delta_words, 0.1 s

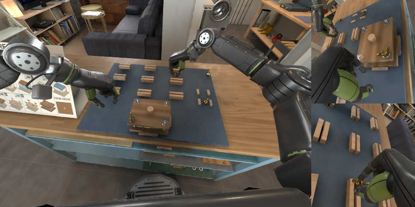R 100 394 518, -1 100 1, -87 -1 49, 5, tips 15 31 125, 16 57 126, 6 45 63, -10 42 56, -22 41 51. L -168 333 271, 1 100 0, -92 0 -40, 15, tips 15 -26 124, 15 -68 126, 6 -43 74, -10 -40 66, -22 -39 59. Base. Head -4 51. Camera 478, 0 78 63, 100 0 0

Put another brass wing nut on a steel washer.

R left 15 up 13 near 48 cw 2 close 5t502514496i502488495m500499500r500500500l500500500 L right 0 open 1t500500499i500500500m500500500l500500500 B500500500
